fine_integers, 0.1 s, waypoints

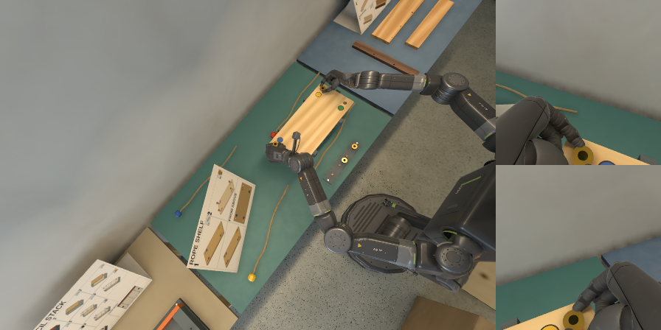R 740 -166 1043, 39 51 -76, 80 -60 0, 10, tips 15 30 124, 15 64 125, 6 45 62, -11 43 56, -22 42 51. L 737 199 1043, 40 -50 -77, -78 -63 0, 10, tips 15 -29 124, 15 -62 125, 7 -45 63, -10 -42 56, -22 -41 51. Base. Camera 415 537 2162, 30 -16 -94, -75 -65 -13
73991,-16633,104317,-24135,-12008,-8843,987,1511,2994,12437,1504,6430,12516,632,4533,6229,-1056,4281,5585,-2208,4198,5073,73734,19900,104311,24440,-11666,8830,970,1521,-2904,12402,1524,-6248,12512,692,-4500,6275,-1031,-4194,5645,-2156,-4089,5119,0,0,0

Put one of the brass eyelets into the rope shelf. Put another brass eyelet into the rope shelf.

74029,-16679,104366,-24072,-12110,-8759,0,1511,3195,12387,1554,6180,12466,630,4540,6228,-1078,4306,5563,-2165,4197,5064,73772,19873,104362,24411,-11715,8816,0,1571,-3354,12252,1624,-5698,12362,688,-4451,6300,-1007,-4177,5658,-2097,-4042,5170,-2,-74,2
